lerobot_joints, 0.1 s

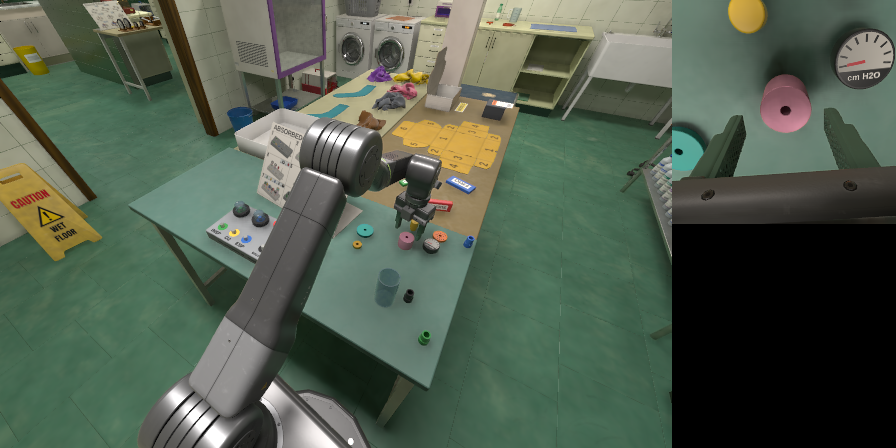R joints 84 62 50 0 68 13, 62 -676 71, 0 1 -100, -99 13 0, 66. Torso joints 472. Base. Head -52 45. Camera -121 -68 696, 43 -55 -71, -79 -62 0
{"j1.pos": 84.3, "j2.pos": 62.2, "j3.pos": 49.8, "j4.pos": 0.0, "j5.pos": 68.4, "j6.pos": 13.2, "grip.pos": 60, "t1.pos": 472.1, "forward.pos": 0.0, "left.pos": 0.0, "turn_left.pos": 0.0, "pan.pos": -52.0, "tilt.pos": 45.1}

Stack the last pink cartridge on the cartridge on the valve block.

{"j1.pos": 84.5, "j2.pos": 62.3, "j3.pos": 50.6, "j4.pos": 0.0, "j5.pos": 66.8, "j6.pos": 12.9, "grip.pos": 60, "t1.pos": 472.1, "forward.pos": 0.0, "left.pos": 0.0, "turn_left.pos": 0.0, "pan.pos": -52.0, "tilt.pos": 45.0}
